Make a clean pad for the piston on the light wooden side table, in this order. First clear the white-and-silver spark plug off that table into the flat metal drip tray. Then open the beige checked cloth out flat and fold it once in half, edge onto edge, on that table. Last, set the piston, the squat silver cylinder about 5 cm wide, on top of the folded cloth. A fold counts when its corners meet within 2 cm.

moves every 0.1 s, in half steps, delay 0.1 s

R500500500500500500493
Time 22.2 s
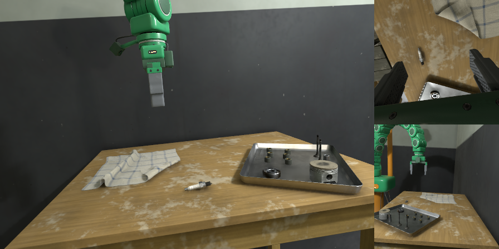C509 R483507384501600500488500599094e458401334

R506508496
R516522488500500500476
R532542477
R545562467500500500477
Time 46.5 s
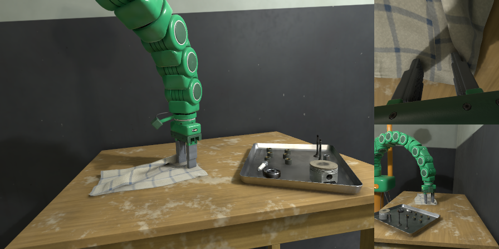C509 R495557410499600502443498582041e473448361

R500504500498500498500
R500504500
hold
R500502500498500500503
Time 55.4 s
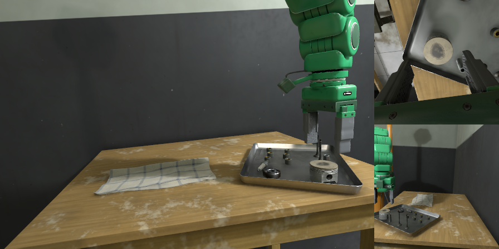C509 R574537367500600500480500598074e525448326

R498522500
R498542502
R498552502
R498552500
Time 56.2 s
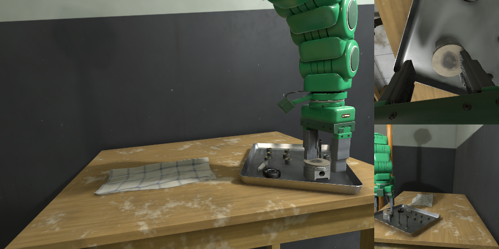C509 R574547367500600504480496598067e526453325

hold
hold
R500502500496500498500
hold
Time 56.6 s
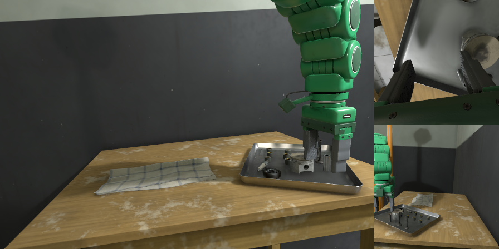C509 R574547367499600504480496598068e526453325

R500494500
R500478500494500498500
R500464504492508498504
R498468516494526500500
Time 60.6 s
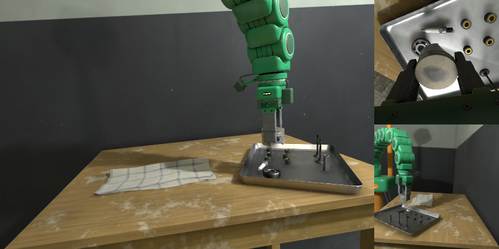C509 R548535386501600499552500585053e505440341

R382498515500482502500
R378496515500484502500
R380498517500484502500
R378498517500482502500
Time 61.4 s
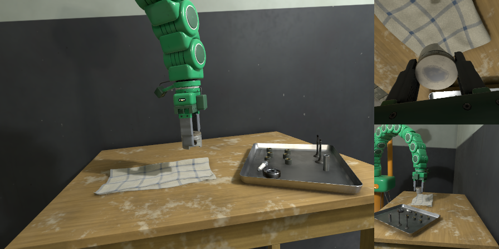C509 R492536393501600500527500596053e468424348

R418530510500492500500
R436550507500494500500
R450560507
R466556505
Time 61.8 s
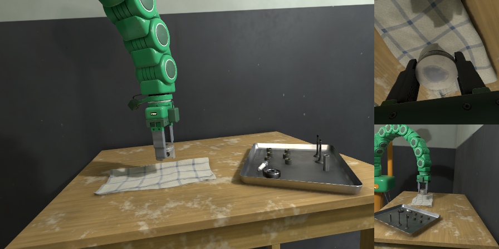C509 R480546395501600499523501597053e458429353

R478544502
R490534500
R496526500
R500514498
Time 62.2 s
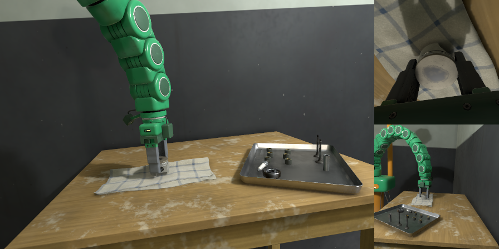C509 R477554395501600499523500597053e457435356

R500504498
hold
hold
R500502500500500500519
hold
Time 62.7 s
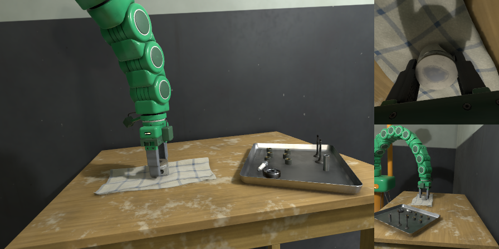C509 R477554395501600500523500597054e457436356

R500500498
hold
R500496500
R500480500
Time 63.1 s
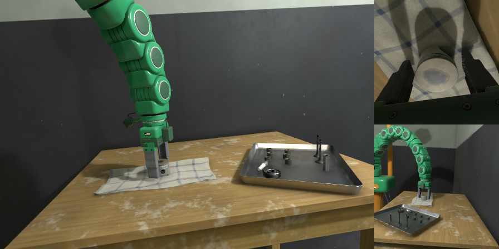C509 R477555395501600500523500597072e457435356

R500458500
R500430500
R500406500
R500390502e495426470
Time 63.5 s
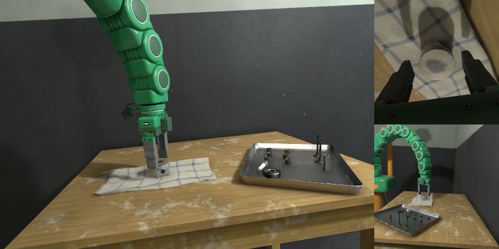C509 R477543395501600500523500597072e454425352

R500388502
R500408504
R500434502
R502462502
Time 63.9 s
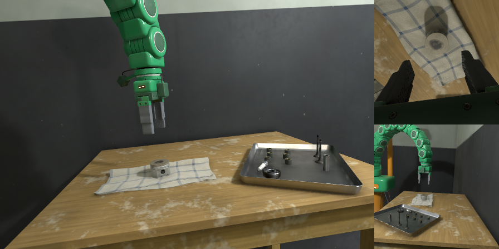C509 R477521395501600500523500597072e453412346

R502486502
R500498500
hold
hold
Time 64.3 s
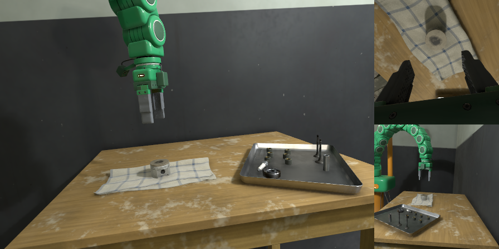C509 R477518395501600500524500597072e453411346

hold
hold
hold
hold
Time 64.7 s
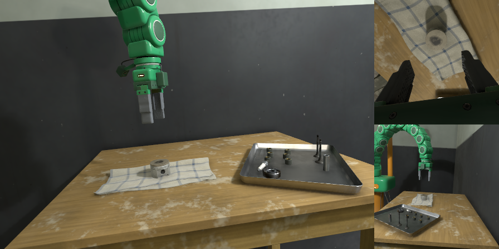C509 R477518395501600500524500597072e453411346

hold
hold
hold
hold
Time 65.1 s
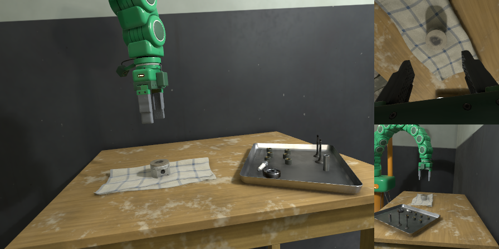C509 R477518395501600500524500597072e453411346

done
